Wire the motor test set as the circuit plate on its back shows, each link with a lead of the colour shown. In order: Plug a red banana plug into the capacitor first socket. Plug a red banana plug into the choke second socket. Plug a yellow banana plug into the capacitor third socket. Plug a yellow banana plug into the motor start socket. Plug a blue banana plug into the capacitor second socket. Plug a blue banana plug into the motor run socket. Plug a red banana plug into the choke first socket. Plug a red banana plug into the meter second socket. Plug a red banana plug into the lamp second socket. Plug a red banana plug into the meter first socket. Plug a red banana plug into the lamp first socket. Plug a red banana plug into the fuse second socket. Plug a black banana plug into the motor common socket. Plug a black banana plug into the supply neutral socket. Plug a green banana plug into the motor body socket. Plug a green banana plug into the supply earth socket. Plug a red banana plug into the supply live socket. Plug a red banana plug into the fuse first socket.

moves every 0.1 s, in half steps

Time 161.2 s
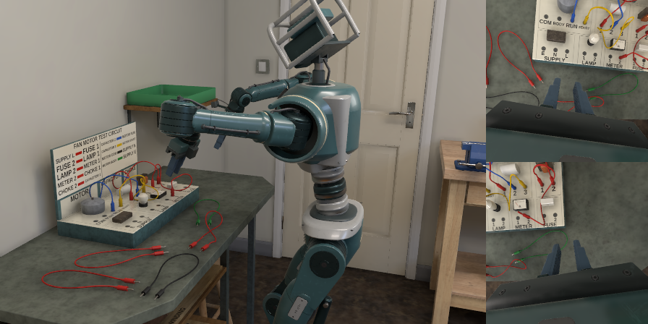C515 R473619736458590507516500599025e560561770 L443619641462590519543500590026e458557558

hold
hold
hold
hold
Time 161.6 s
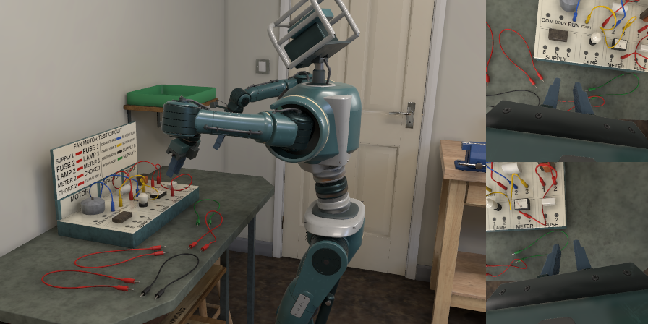C515 R472619735458590507516500599025e559561770 L442619641462591518543500590026e460557557

hold
hold
hold
L507508496494506501524
L517520492484512501500
